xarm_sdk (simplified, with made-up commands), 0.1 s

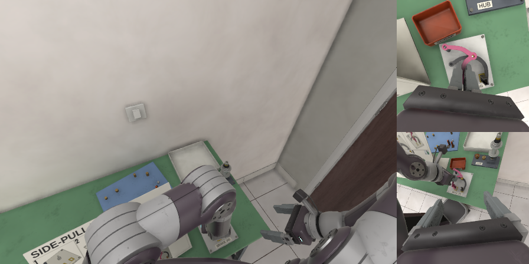R 266 -234 256, 36 55 -75, 79 -61 -7, 94. L 327 -52 63, 39 3 -92, 5 -100 -1, 10. Base. Camera 23 -1 886, 72 1 -70, 1 -100 0
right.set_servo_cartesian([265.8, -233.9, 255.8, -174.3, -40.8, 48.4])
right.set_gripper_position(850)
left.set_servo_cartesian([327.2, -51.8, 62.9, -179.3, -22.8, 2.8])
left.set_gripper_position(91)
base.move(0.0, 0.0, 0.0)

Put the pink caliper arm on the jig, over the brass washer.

right.set_servo_cartesian([265.8, -234.0, 255.7, -174.4, -40.8, 48.5])
left.set_servo_cartesian([326.9, -51.8, 60.3, -179.2, -21.7, 2.8])
left.set_gripper_position(3)
base.move(-0.1, 0.2, 0.0)
